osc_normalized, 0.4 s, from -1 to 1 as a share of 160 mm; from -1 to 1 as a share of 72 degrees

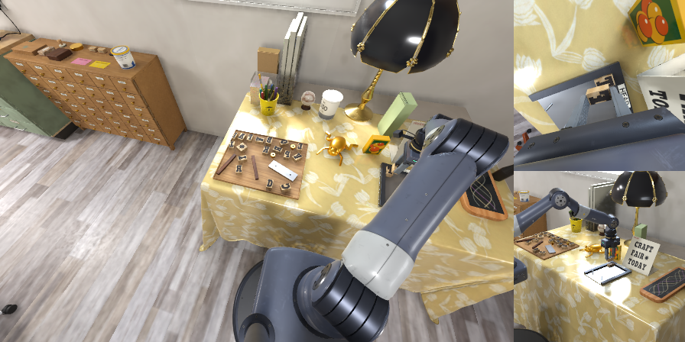R 621 -279 84, 0 0 -100, 98 -18 0, 41. Base. Camera 10 171 751, 54 15 -83, 26 -96 0

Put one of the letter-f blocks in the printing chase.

[0.043, -0.142, -0.055, 0.002, -0.001, 0.039, 0.37, 0.000, 0.000, 0.000]
